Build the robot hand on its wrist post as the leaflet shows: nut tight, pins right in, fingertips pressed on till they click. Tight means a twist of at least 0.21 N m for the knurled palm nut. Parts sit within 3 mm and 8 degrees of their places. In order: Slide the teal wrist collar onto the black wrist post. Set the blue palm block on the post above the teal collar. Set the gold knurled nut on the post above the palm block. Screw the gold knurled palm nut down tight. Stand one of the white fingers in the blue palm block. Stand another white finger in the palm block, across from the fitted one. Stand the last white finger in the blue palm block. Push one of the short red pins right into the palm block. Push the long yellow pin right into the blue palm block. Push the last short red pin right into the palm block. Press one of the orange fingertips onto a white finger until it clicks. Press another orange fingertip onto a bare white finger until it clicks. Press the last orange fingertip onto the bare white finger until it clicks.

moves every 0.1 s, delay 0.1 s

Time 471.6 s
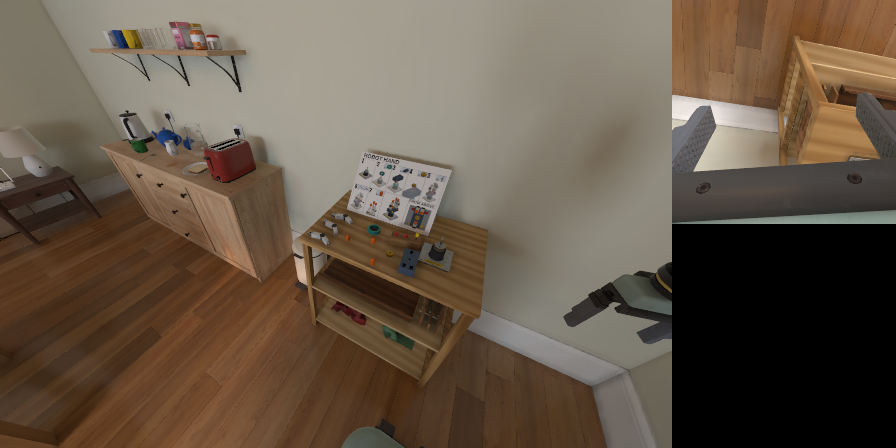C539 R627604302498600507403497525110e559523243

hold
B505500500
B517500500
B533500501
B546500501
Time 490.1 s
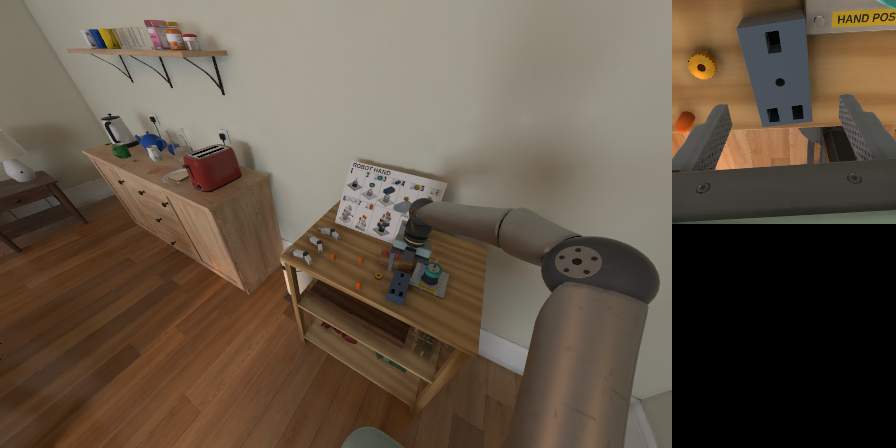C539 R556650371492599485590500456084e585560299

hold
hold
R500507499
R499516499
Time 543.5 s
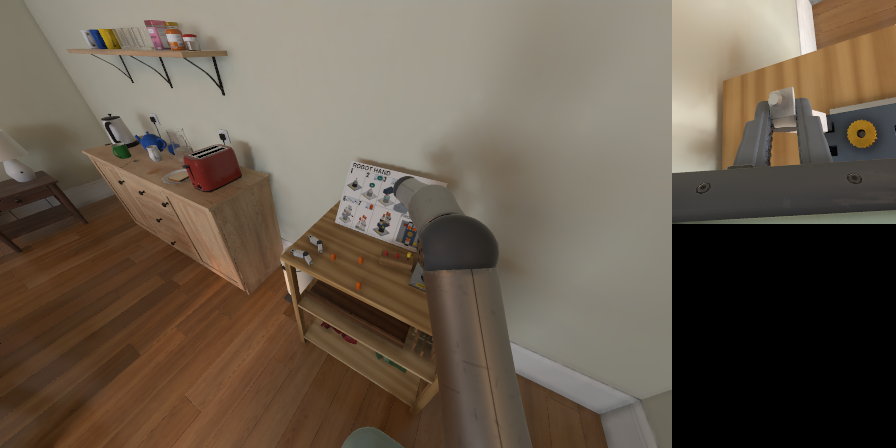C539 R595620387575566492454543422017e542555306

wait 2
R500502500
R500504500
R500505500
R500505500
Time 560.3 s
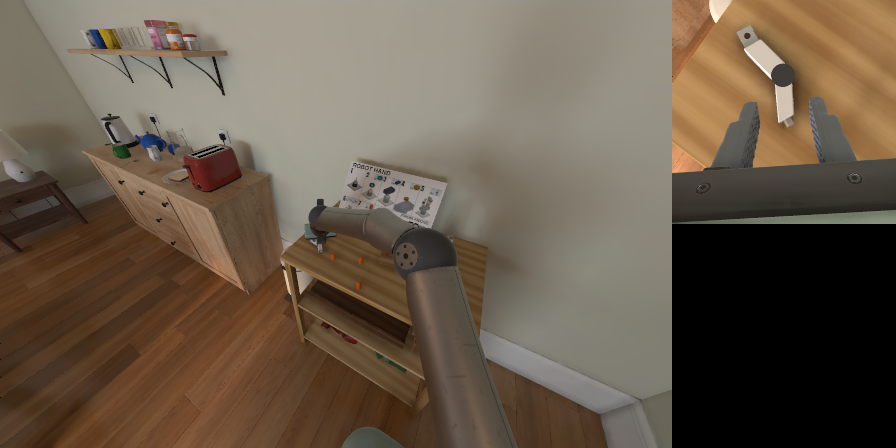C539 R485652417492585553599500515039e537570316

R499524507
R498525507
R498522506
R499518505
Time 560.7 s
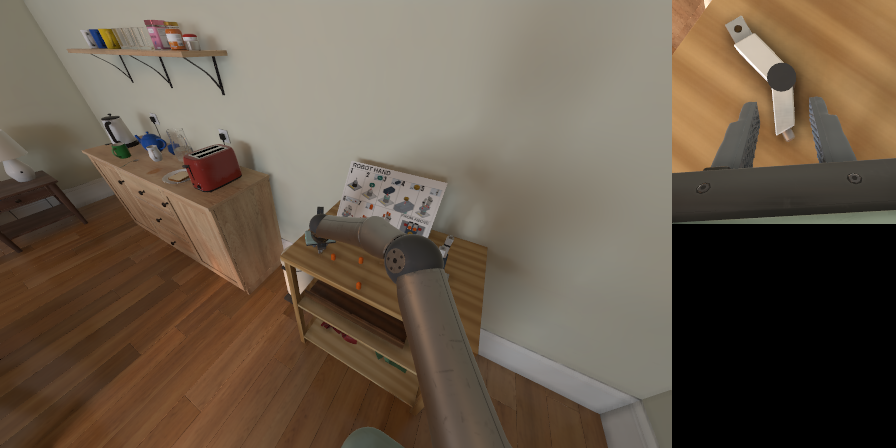C539 R484664420492585552599500515039e534579320

R500514504
R500508502
hold
hold
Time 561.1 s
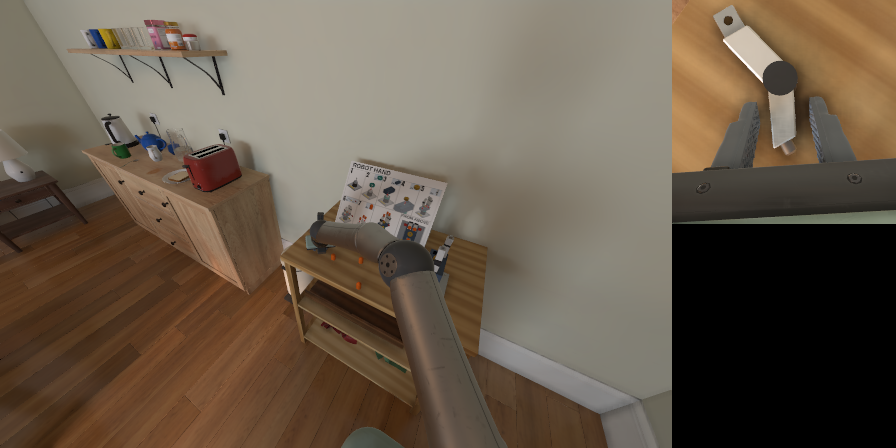C539 R484669421492585552599500515039e533582321

R500499500500500500462
hold
hold
hold
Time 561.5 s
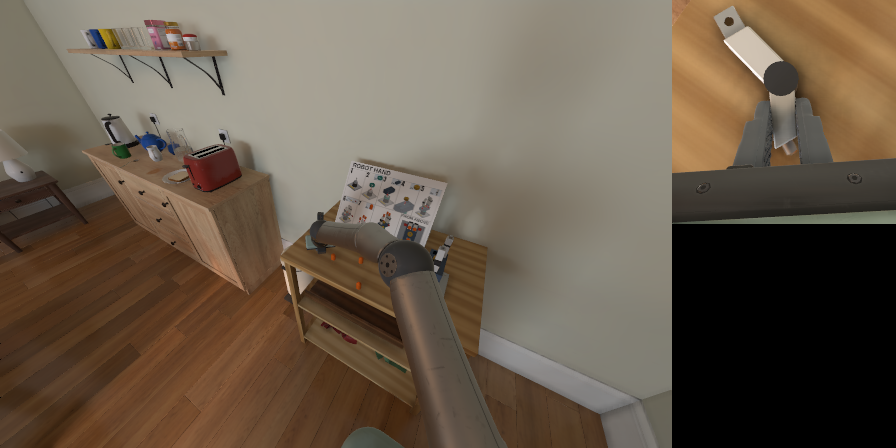C539 R484669421492585552599500515017e533581321

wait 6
R499490500
R501480499500500499500
R512472496498499495500
R523468493494498491500
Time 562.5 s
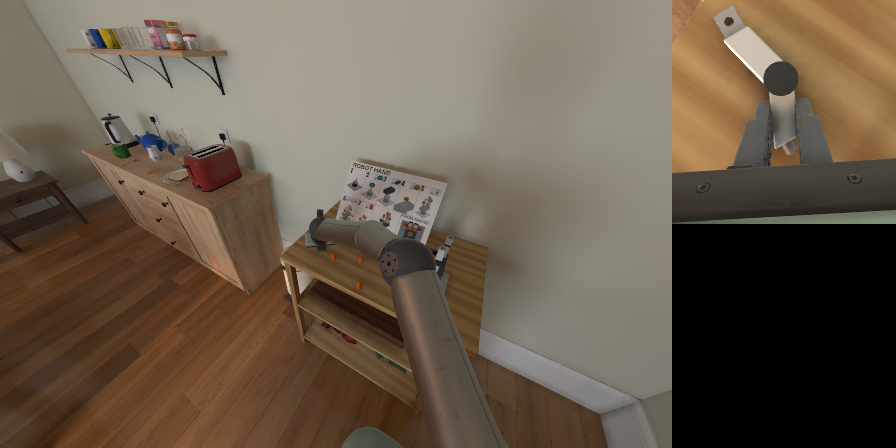C539 R484664421493585553599499515017e534579320

R535462490491498486500e513484493
R545460488489497482500
R550460486488496481500
R551461486487496481500
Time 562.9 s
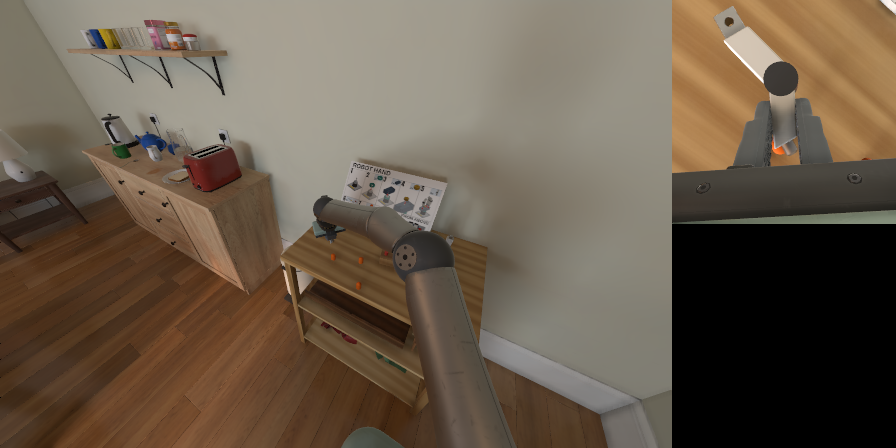C539 R502646416511591540595479521017e539570316

R554464485486496481500
R557467485485496481500
R559469485485497481500
R559471485484496481500
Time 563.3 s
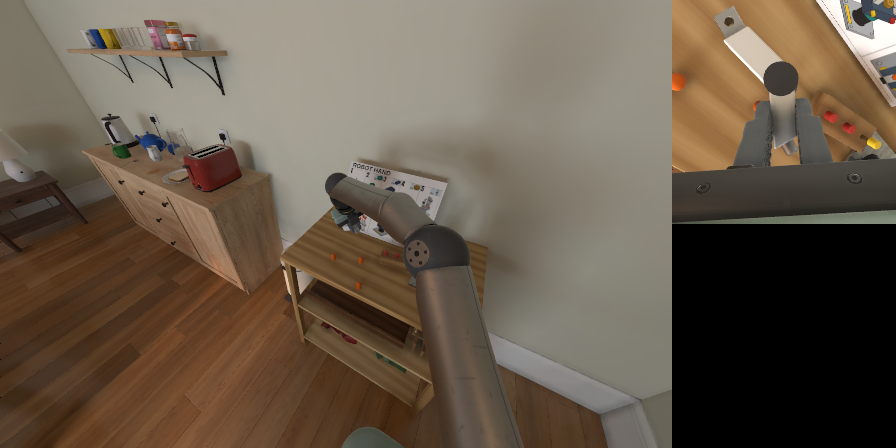C539 R526630409535591522585459534017e542566314

R560472484483496481500e507502501
R560473483483496481500e508501501
R561477482482496481500e508501501
R560480482481497481500
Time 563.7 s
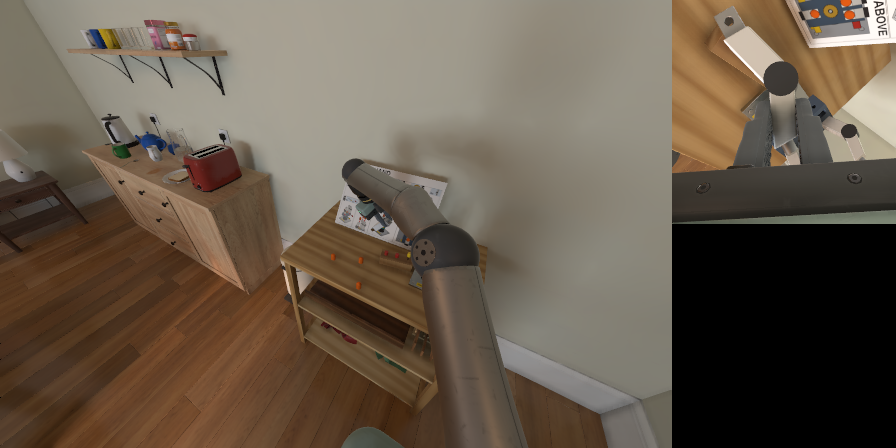C539 R552618402559581503568448551017e545566314

R559487482480497482500
R557495483480497483500
R554503485481498484500
R547509487482499486500
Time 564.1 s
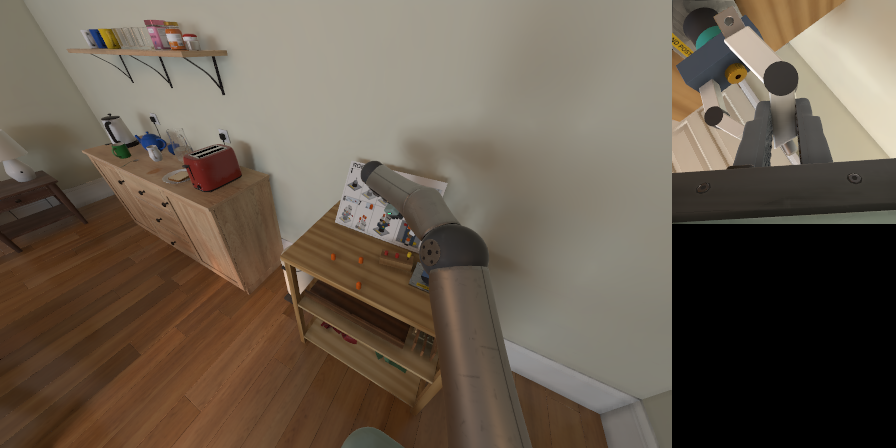C539 R575613395576564487554450568017e548567314

R532514491487500491500
R517514496494500495500
R506509498
hold
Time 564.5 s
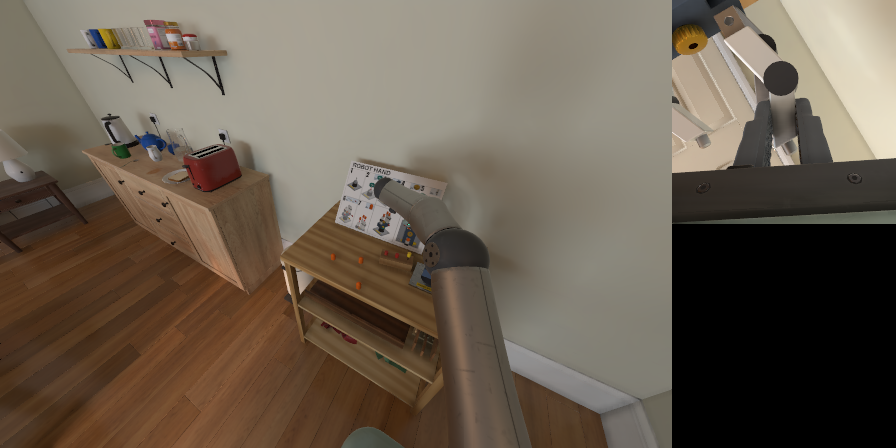C539 R590619391584548476546457577017e551571317

hold
hold
hold
R500502501
R500504501
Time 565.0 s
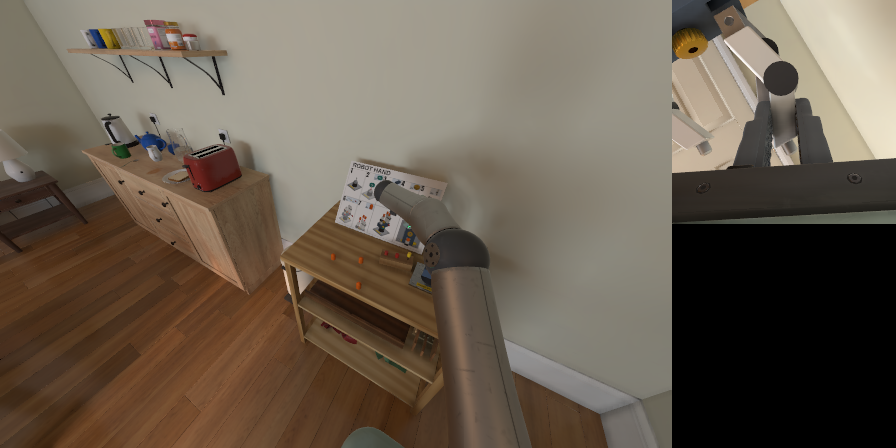C539 R590619391584548476546457577017e551571317

R500505500
R500505499
R500505500
R500505500499500500500
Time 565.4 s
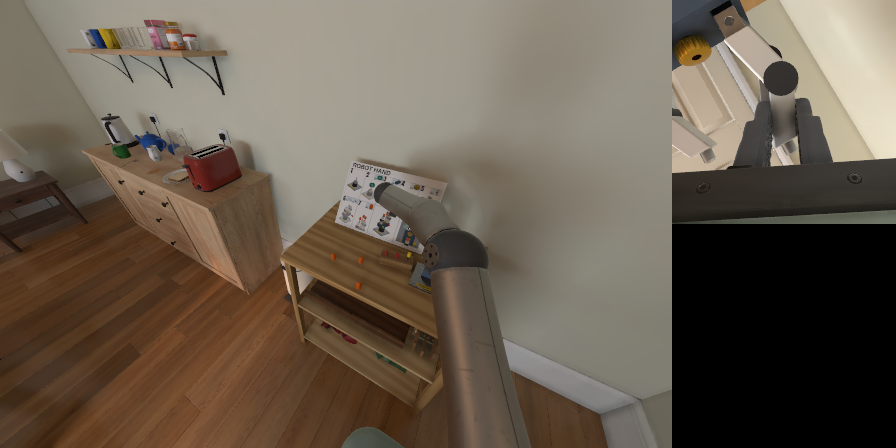C539 R590621391584548476546457577017e552572317

R500505500
R500505500
R500505500
R500505500
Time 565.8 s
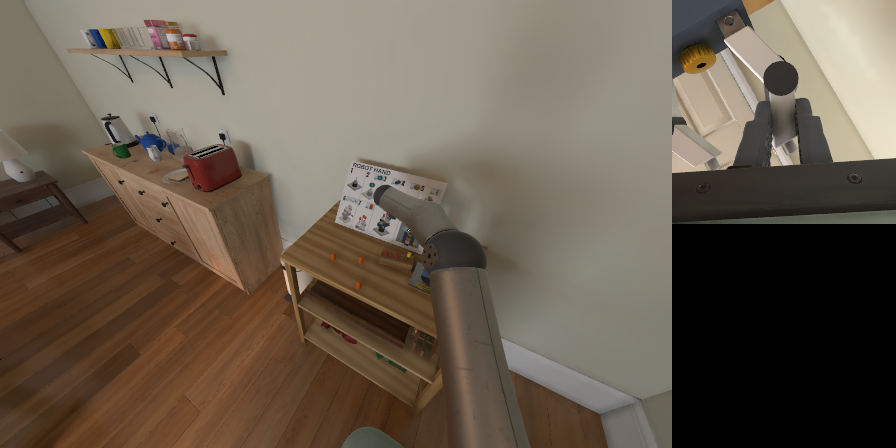C539 R590624391584548476546457578017e552573318

R500505500
R499505500
R499504500e504502501
R500504500
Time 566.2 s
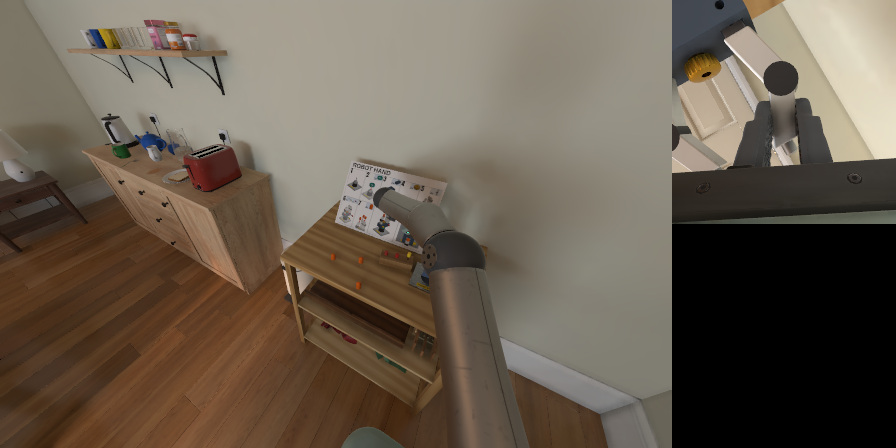C539 R590626391585548476546457578017e552574318

R500505500
R500505500
hold
hold
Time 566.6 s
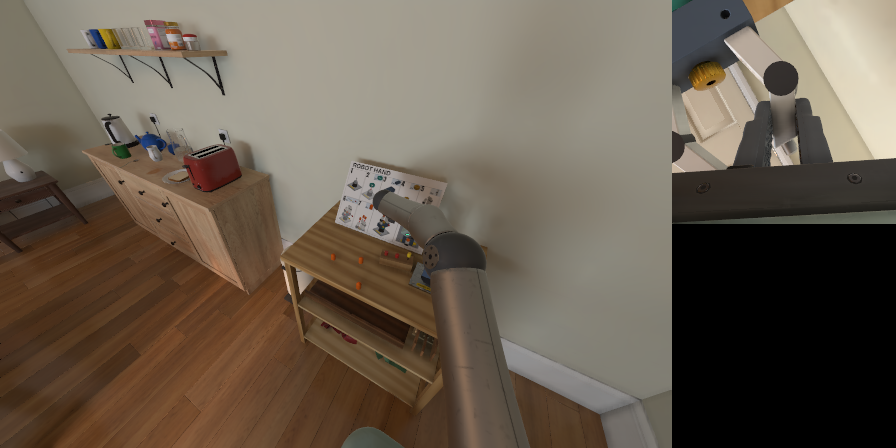C539 R590628391585548476546457578017e553575319

R500501500500500500515
hold
R500500500
hold
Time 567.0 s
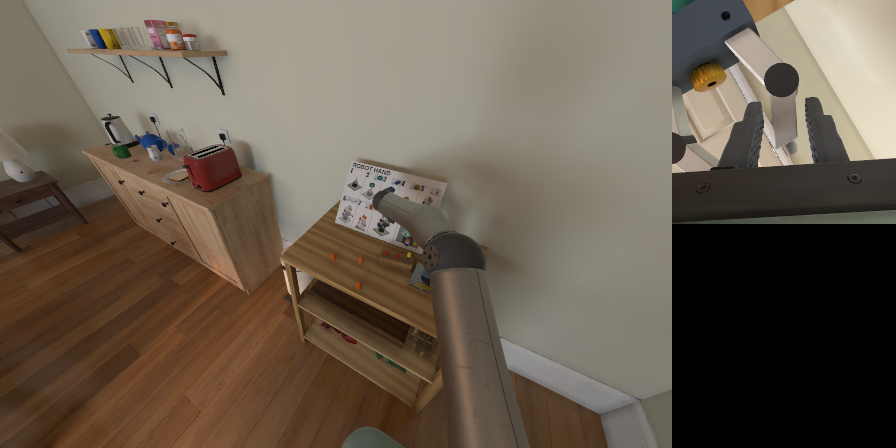C539 R590628391585548476546457578032e552575319

hold
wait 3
R493496502
R485492504499499501500
R479491506496495505500
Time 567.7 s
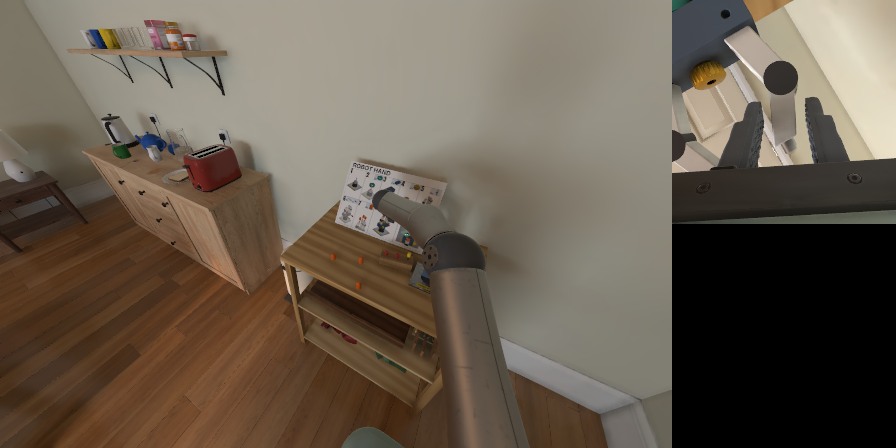C539 R588626391585548476546457578032e551575319

R479491507493490509500
R482494506490483514500
R485500505487478517500
R487505503486475517500
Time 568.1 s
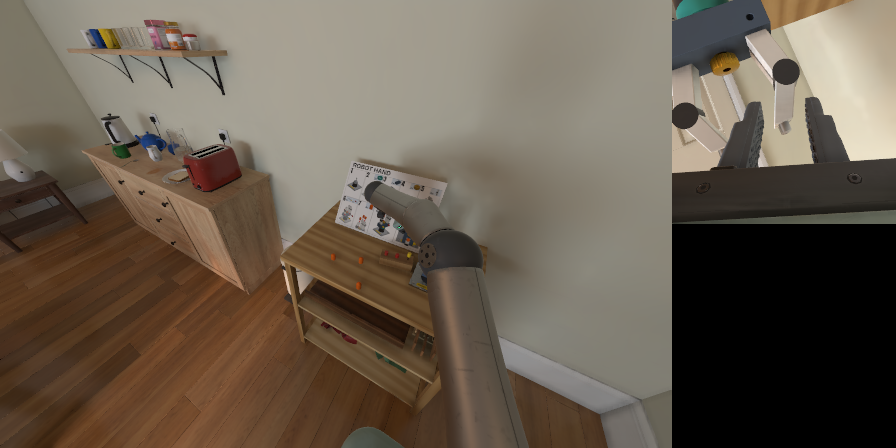C539 R580624394581557484538472588032e550571317

R486510503487473517500
R486512502489471516500
R485516502491469514500e523481483
R484519501493468511500e523484483
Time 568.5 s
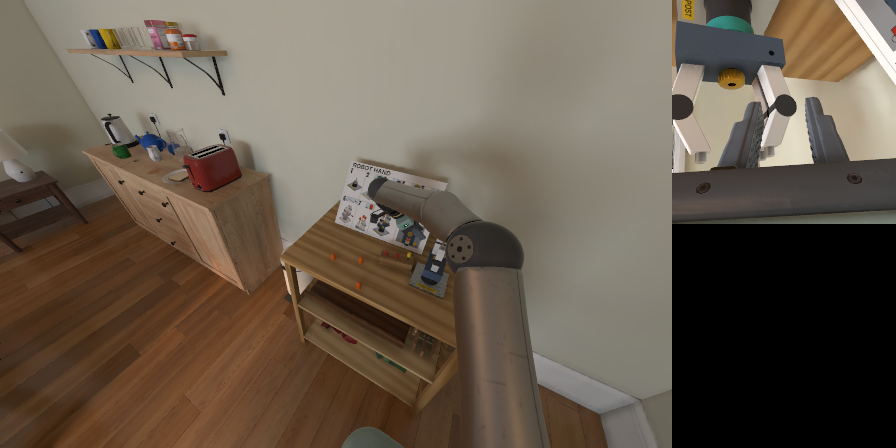C539 R574627395567574502501496600032e557561310

R484520501495468509500
R483521503496467508500
R483522505498466506500
R484522506500467504500
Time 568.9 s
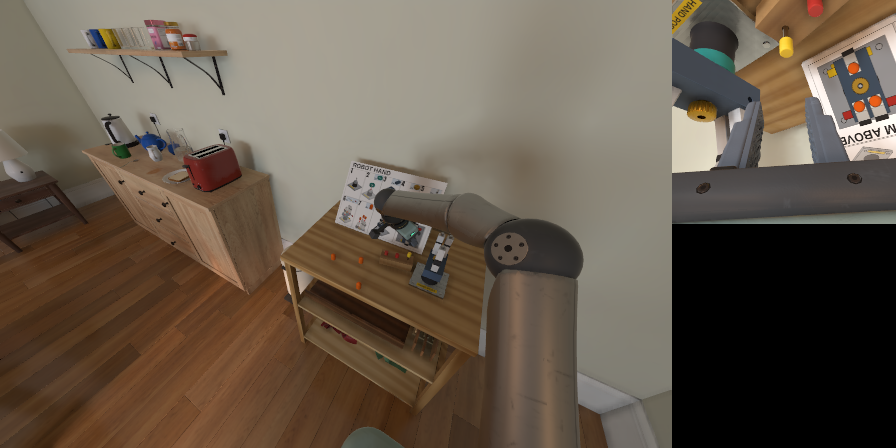C539 R565638396546585527447502585032e568554301

R485520506501469502497
R489515505501475501500
R492510504501483500500e512502498
R496505502501492500500
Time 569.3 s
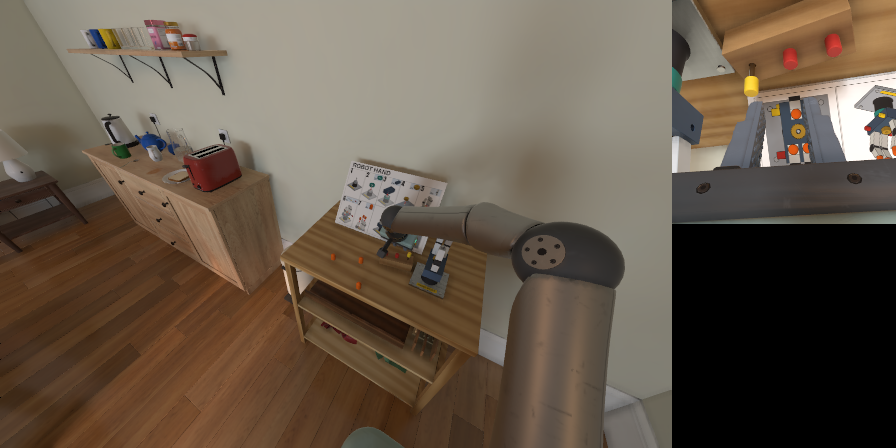C539 R559645399529585544416500555029e574554299

R499502501
R500501500500500500500
hold
hold
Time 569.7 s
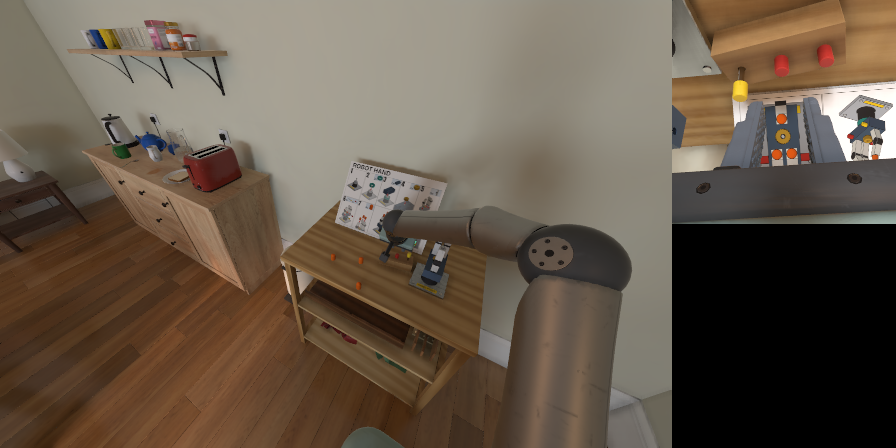C539 R559646399527585545414500551029e575554299

hold
R502509502
R503518505
R503523507
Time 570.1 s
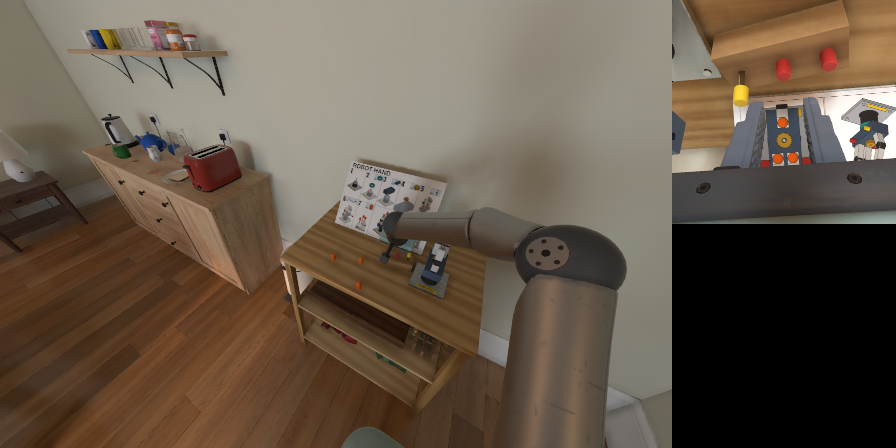C539 R559649400527585545414500551029e575555300

R503524506
R504522505
R502517504
R501509502
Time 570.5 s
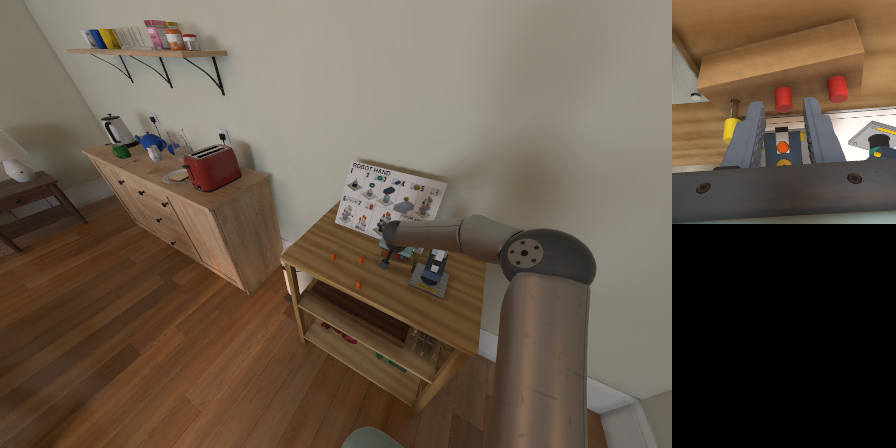C539 R561660402527585545414500551029e575562305

hold
hold
R500499500500500500471
hold
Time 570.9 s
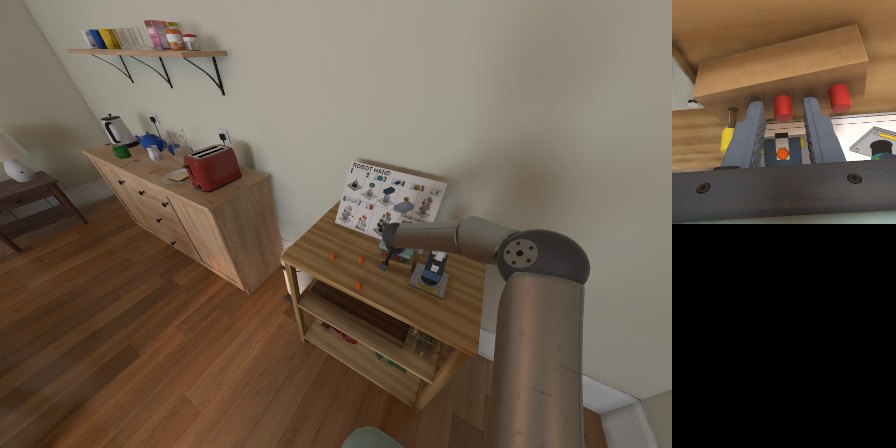C539 R561661403527585545414500551028e575562306

hold
hold
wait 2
R500491500
R500482500
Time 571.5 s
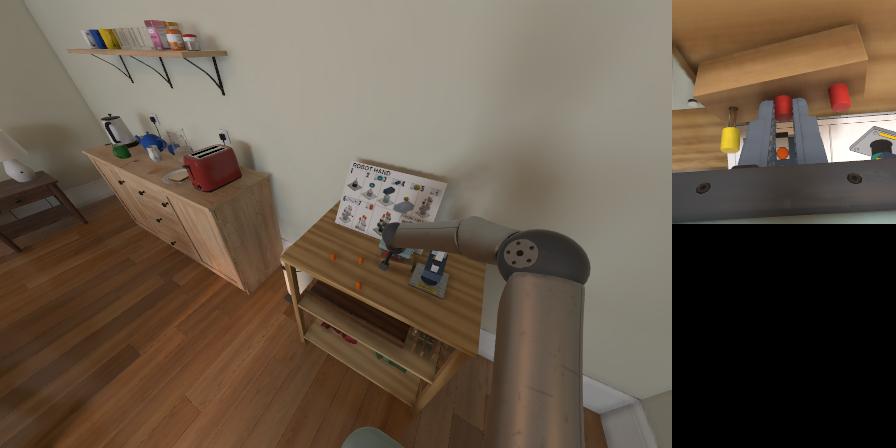C539 R561659403527585545414500551013e575561305

R500477500
R501475499500500501500
R503469495501503506500e511487483
R507463489501506511500
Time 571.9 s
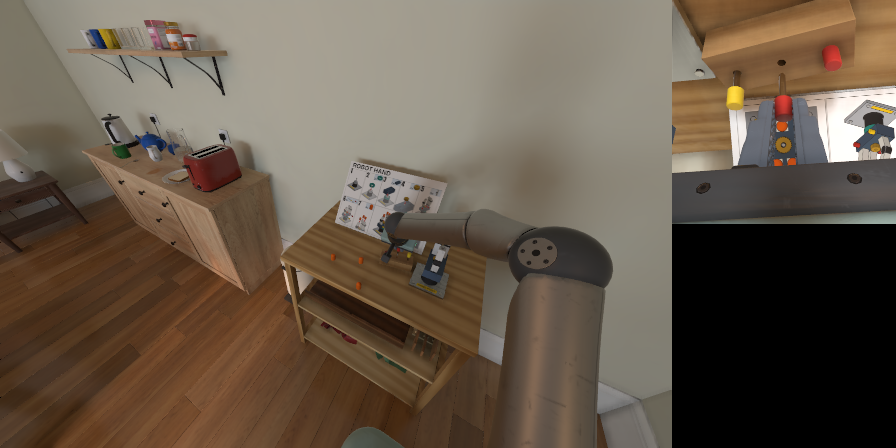C539 R561647402525586546415496553013e577556300

R511457482501509518500
R514451477501512524500
R518451473501514526500
R519454472500514527500e535491456
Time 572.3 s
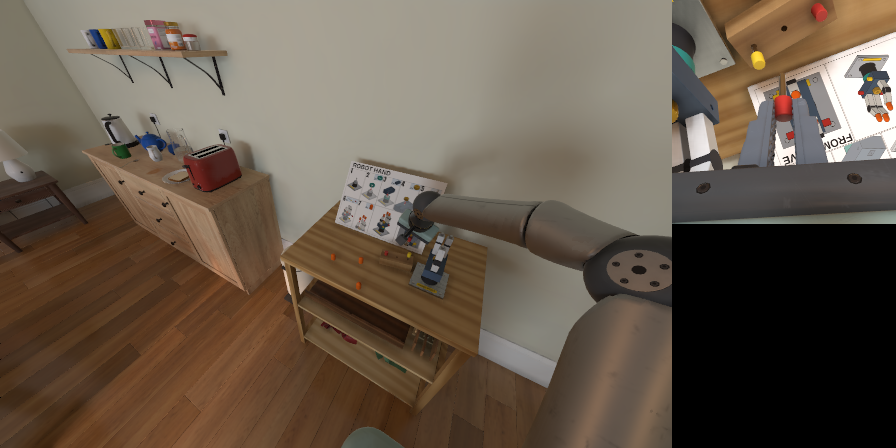C539 R567626392504589545432470566013e588547282

R522459471498514527500
R527465469497514527500
R530473468496514527500
R534482468495514527500
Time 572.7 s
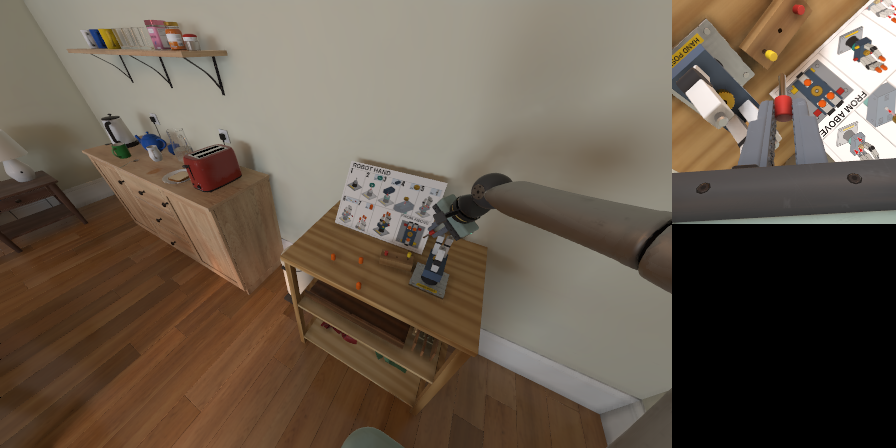C539 R579610378478587544464451579013e602546263

R537493471494514527500
R538505475494514526500
R538520483494514525500
R537531490495513524500
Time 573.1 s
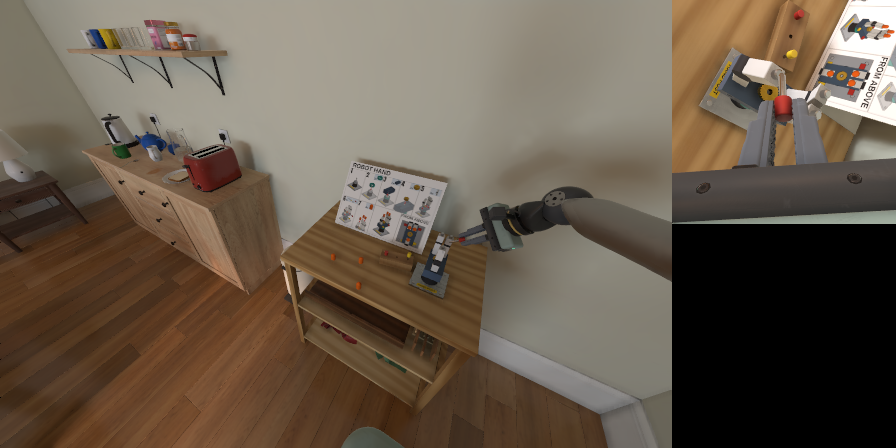C539 R595612367454577545503451587013e618557251

R532539499495513522500
R526544506495512521500
R518546514495511519500
R514546518495510517500
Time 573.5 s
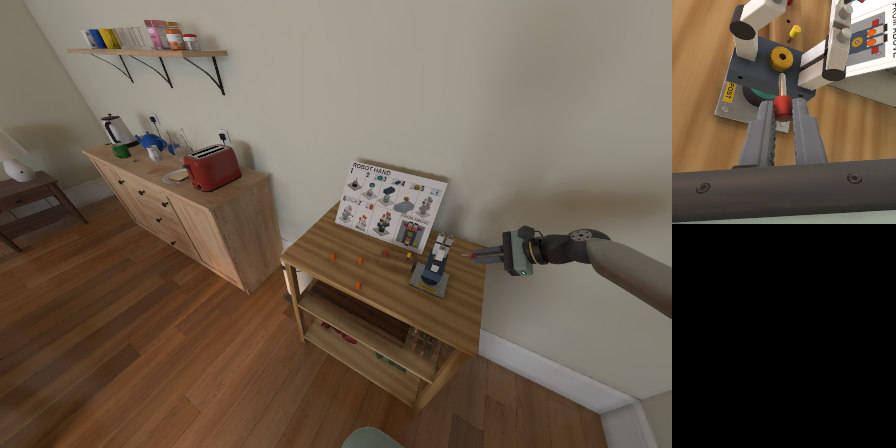C539 R607631370440563549534464587013e630577253

R509543520496508515500
R506540520496507514500
R499528517497505510500
R493514513499503505500
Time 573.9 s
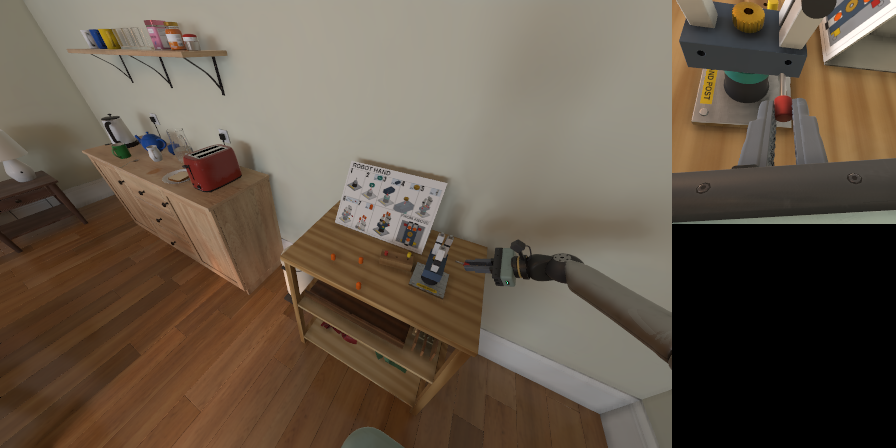C539 R609648378432552552548478585013e634594261

R494505507
hold
hold
hold
R499499500
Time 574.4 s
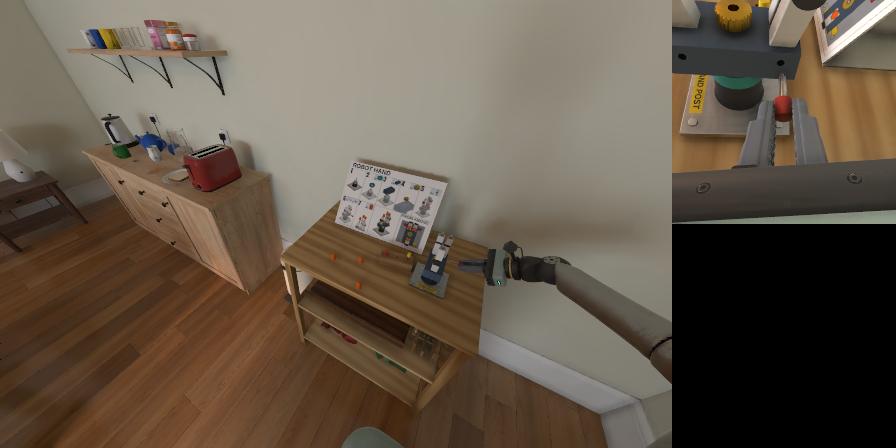C539 R608649380433552553550479584013e634595262

R497499501
R495499502
R495500503
R495500503
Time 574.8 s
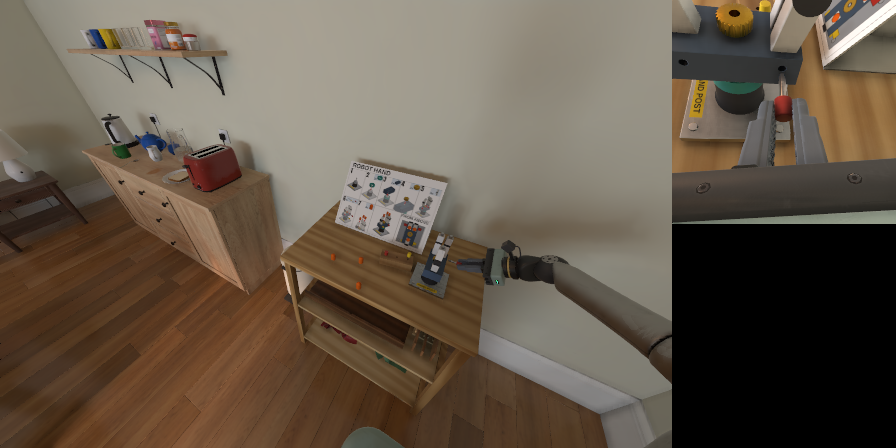C539 R606649381433552553550479584013e634594263

R495500503
R495500503
R495500503
R495500502
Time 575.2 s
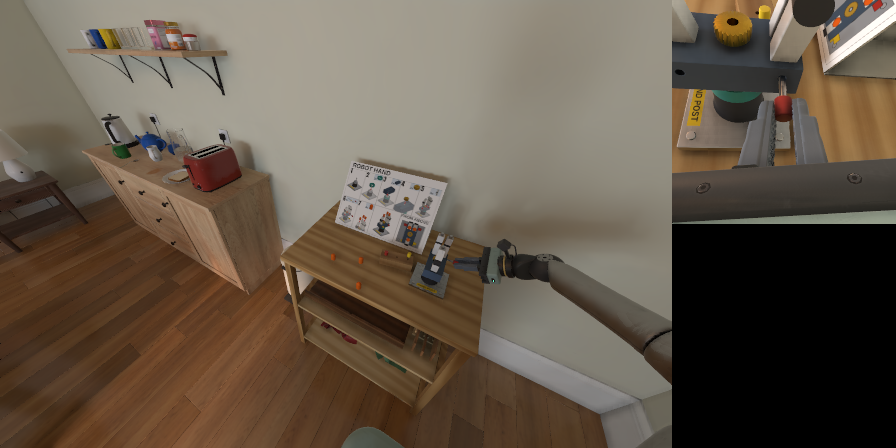C539 R604649382433552553550479584013e633594264

R495500502
R495500503
R495500503
R496500503
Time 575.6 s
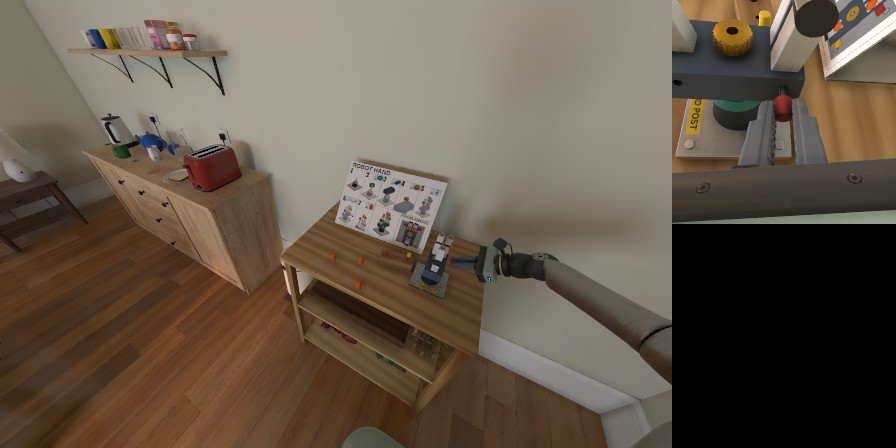C539 R602649383433552553550479584013e633594265

R496500503
R495500503
R495500502
R497499502
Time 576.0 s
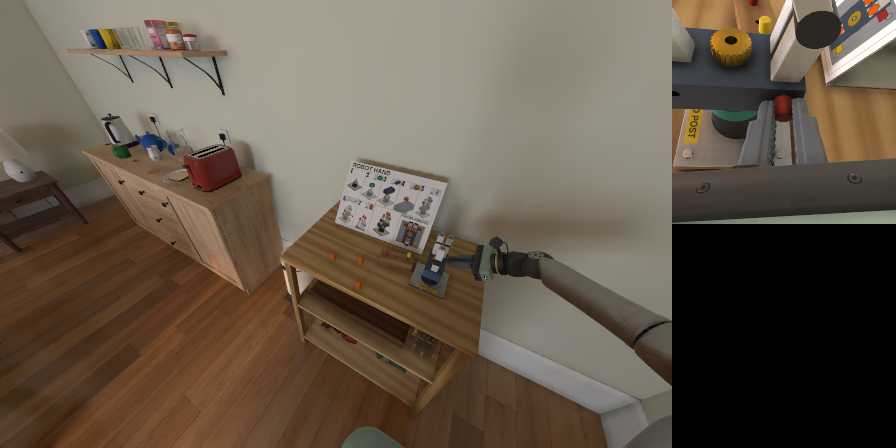C539 R600649384433552553550479584013e632594266

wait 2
R498500501
hold
R499500501500500500513
R500500500
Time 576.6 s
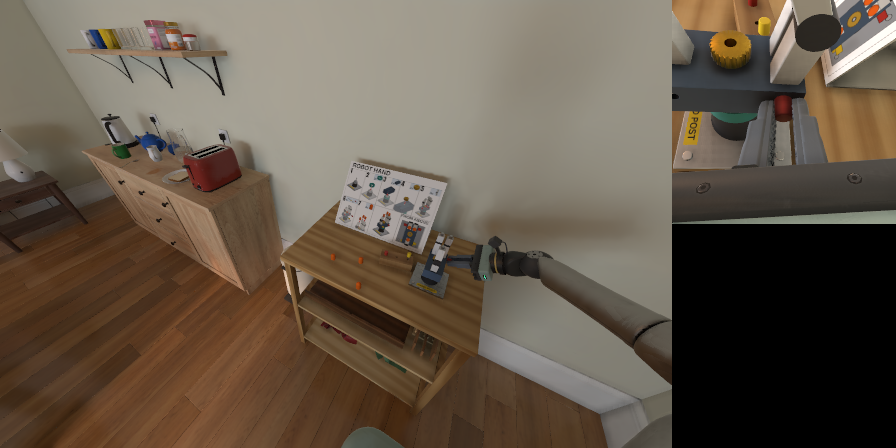C539 R600649385433552553550479584018e632594267

hold
hold
hold
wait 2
R508497495
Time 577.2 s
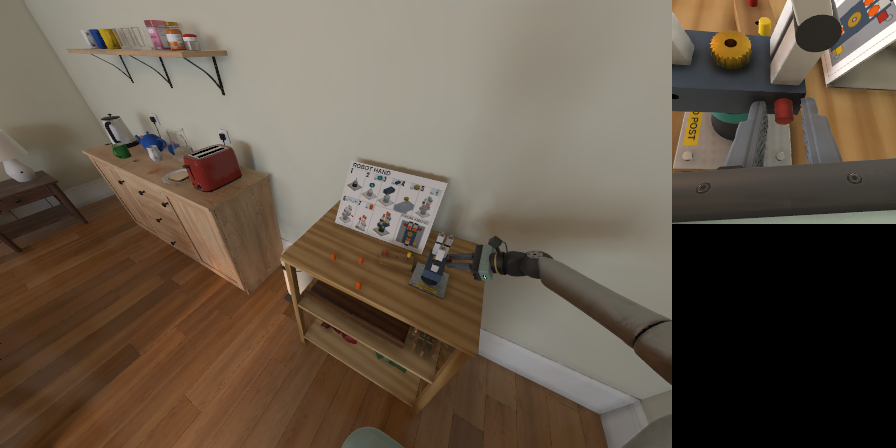C539 R600649384433552553550479584026e632594267

R515493490
R516486488501499496500
R513477488503497490500
R508462489505494480500
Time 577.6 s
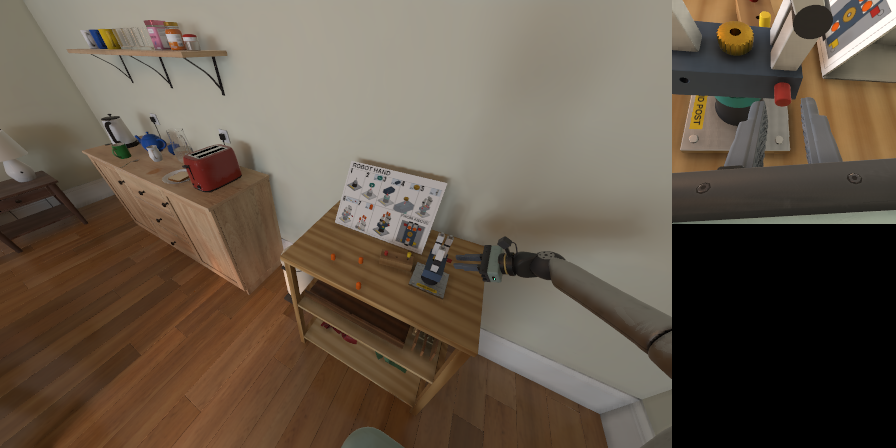C539 R605645381434553553549477584026e633591263

R501451492506492473500
R490449497507490469500
R482453501506489468500
R471462507505488468500
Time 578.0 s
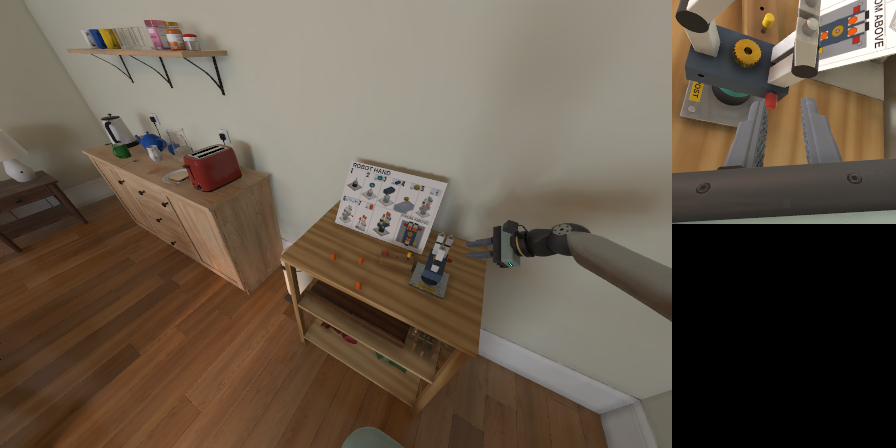C539 R605626378452571552525455585026e624568259

R463472512503487469504
R459483516501487469500
R456493519499486469500
R457506521498486469500e453483534
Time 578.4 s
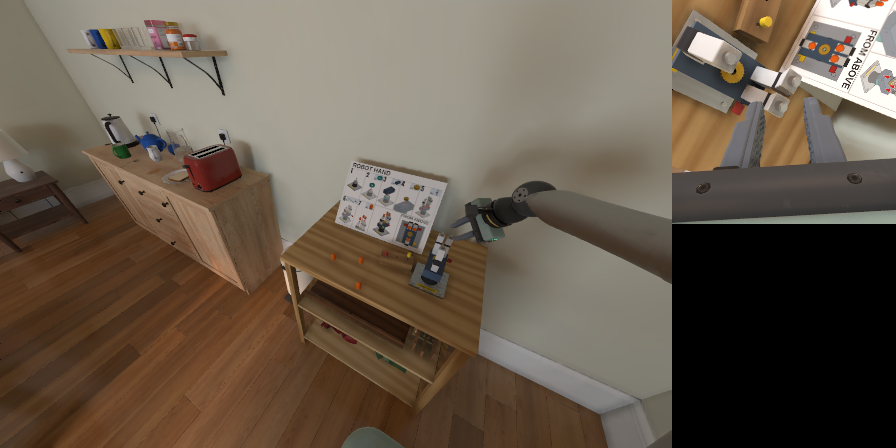C539 R590613382480585549483448584030e603547265

R461517521497487470500e457493537
R470530518495487471500
R479540515495487473500
R487546512495489476500
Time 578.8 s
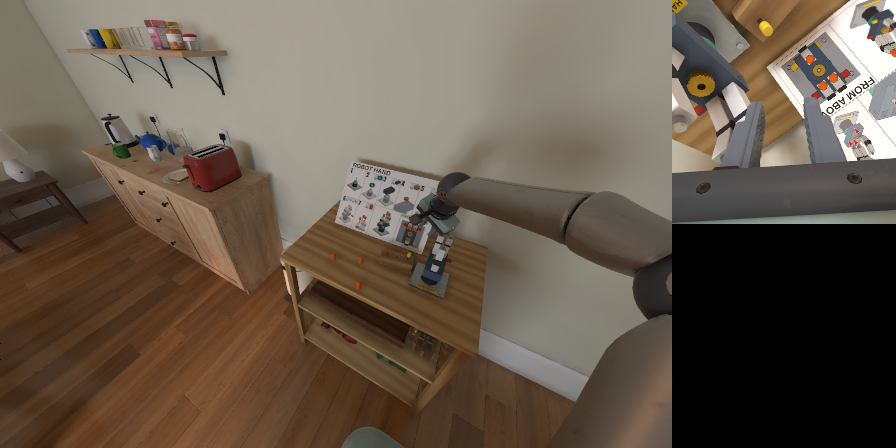C539 R572622392515589542442473577030e581545284

R492545508494490479500
R495536505495493485500
R498525503497495490500
R499513502
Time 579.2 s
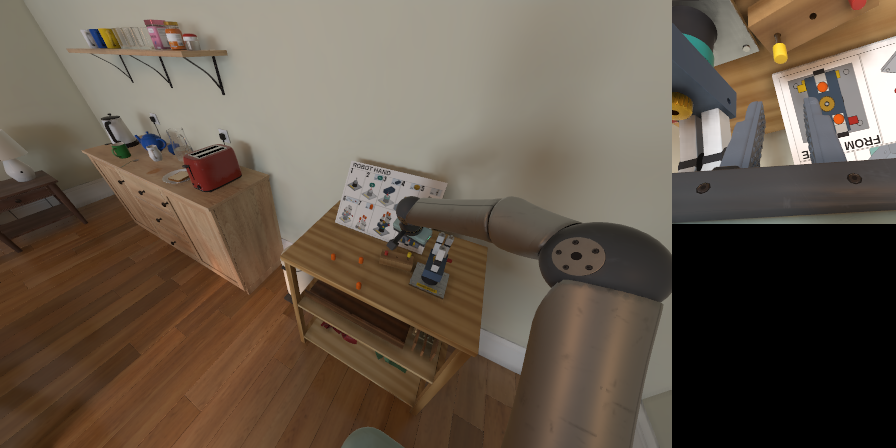C539 R568639396534585539428497569030e573550295

R499505501499500498500
hold
R500500499500500500500
hold
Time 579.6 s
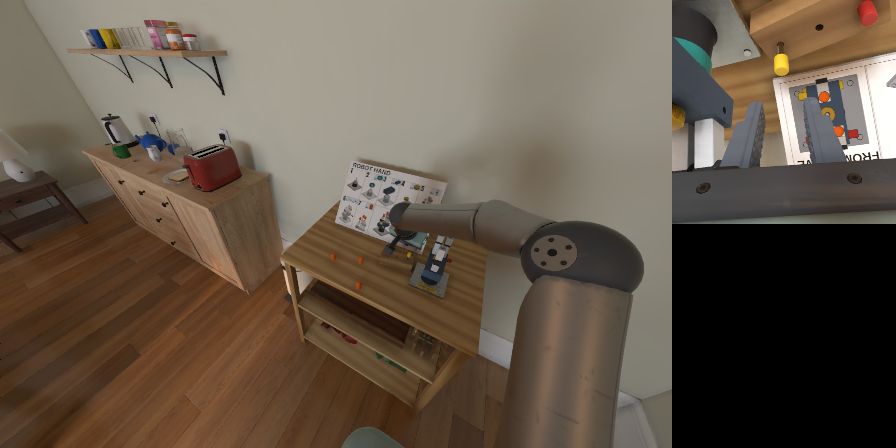C539 R568641396536585539427500568030e573551296

R501501500
R502509502
R504518504
R505524505
